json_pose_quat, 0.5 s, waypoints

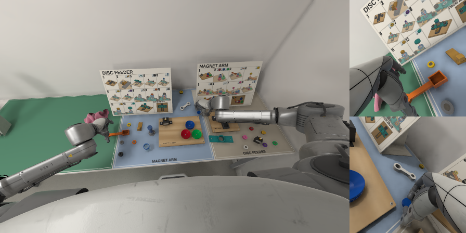R 587 -224 3, 0 0 -100, 87 50 0, 9, tips 17 34 122, 18 71 123, 7 48 68, -11 46 60. L 464 353 54, 0 0 -100, -100 -7 0, 74, tips 9 10 133, 17 -112 134, 6 -47 81, -11 -44 71. Base. Head -5 57. Camera 124 -5 693, 54 -5 -84, -9 -100 0
{"right": {"position": [0.587, -0.224, 0.003], "rotation": [0.000, 0.502, 0.865, -0.001], "gripper": 0.009, "thumb": [0.017, 0.034, 0.122], "index": [0.018, 0.071, 0.123], "middle": [0.007, 0.048, 0.068], "ring": [-0.011, 0.046, 0.060]}, "left": {"position": [0.464, 0.353, 0.054], "rotation": [0.001, 0.731, -0.682, -0.001], "gripper": 0.074, "thumb": [0.009, 0.010, 0.133], "index": [0.017, -0.112, 0.134], "middle": [0.006, -0.047, 0.081], "ring": [-0.011, -0.044, 0.071]}, "base": [0.000, 0.000, 0.000], "head": [-0.087, 0.994]}

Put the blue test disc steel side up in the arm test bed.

{"right": {"position": [0.586, -0.224, 0.020], "rotation": [-0.007, 0.494, 0.869, 0.020], "gripper": 0.000, "thumb": [0.017, 0.038, 0.121], "index": [0.019, 0.065, 0.121]}, "left": {"position": [0.464, 0.353, 0.056], "rotation": [0.018, 0.736, -0.677, 0.009], "gripper": 0.050, "thumb": [0.012, -0.007, 0.133], "index": [0.016, -0.094, 0.134], "ring": [-0.010, -0.044, 0.072]}}
